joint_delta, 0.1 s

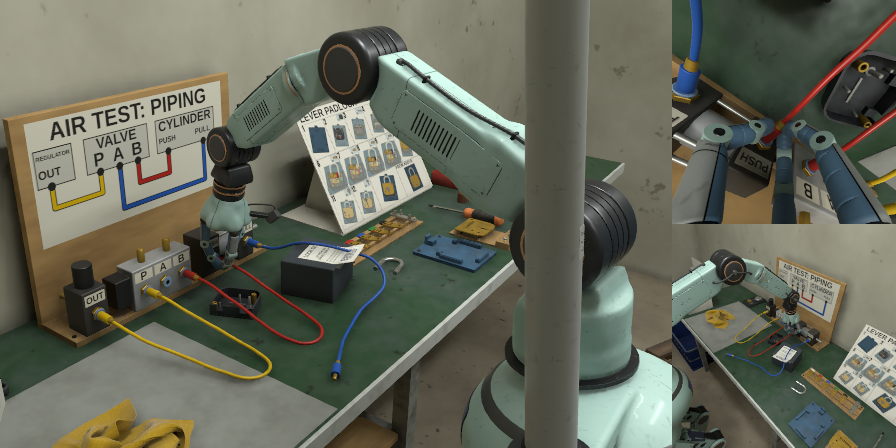R joints 6 52 69 3 41 -107, 652 -67 56, 19 0 -98, -15 99 -3, 4, tips 0 -21 144, 6 1 148, -3 2 148. Torso joints 280. Base. Camera -247 815 676, 53 -75 -40, -81 -58 2

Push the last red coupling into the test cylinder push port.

R498511477500502495529t500505493i474488475m525486472 B500500500
